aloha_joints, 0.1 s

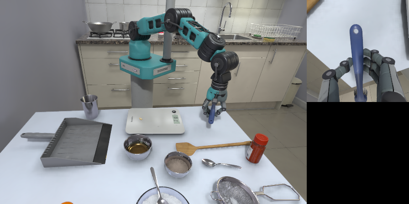R joints -76 71 48 -5 62 146, 163 639 63, -5 -2 -100, 41 -91 0, 17, tips 0 -16 122, 19 16 123, 0 16 123, -19 14 123. Camera 793 888 465, -63 -60 -50, -71 71 3
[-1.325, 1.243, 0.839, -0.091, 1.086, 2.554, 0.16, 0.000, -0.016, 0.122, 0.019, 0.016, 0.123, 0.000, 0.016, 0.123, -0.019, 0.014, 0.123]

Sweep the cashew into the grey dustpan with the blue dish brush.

[-1.315, 1.192, 0.943, -0.070, 1.015, 2.390, 0.02, 0.000, 0.000, 0.115, 0.019, 0.008, 0.121, 0.000, 0.008, 0.121, -0.019, 0.005, 0.120]
